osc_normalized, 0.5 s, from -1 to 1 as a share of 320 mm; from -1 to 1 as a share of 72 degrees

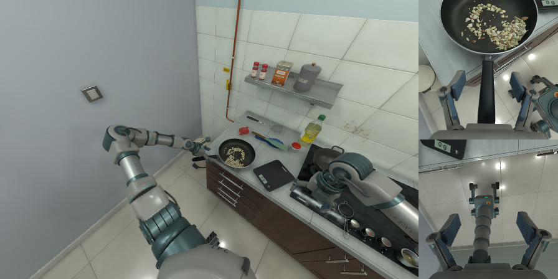R 447 -66 1164, 0 0 -100, 0 -100 0, 96. L 454 437 956, 59 -35 -73, -50 -86 0, 79. Base. Camera 56 60 1700, 48 47 -74, 70 -71 0

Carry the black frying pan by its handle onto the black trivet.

[0.000, 0.000, 0.000, 0.000, 0.000, 0.000, -1.00, -0.054, 0.032, 0.155, -0.005, 0.003, 0.001, -0.80, 0.000, 0.000, 0.000]
